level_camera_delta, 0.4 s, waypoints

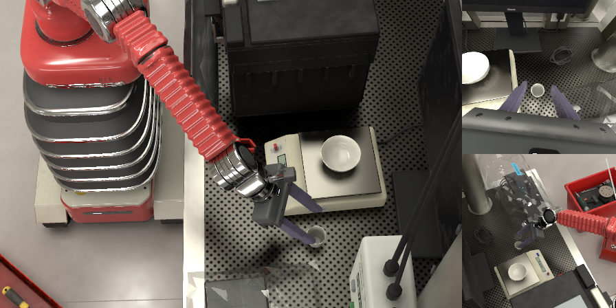R 119 1591 623, 61 78 -15, -24 0 -97, 65. Camera 1696, -3 89 45, 100 4 0

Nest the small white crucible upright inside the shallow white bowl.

R517559496500501500500
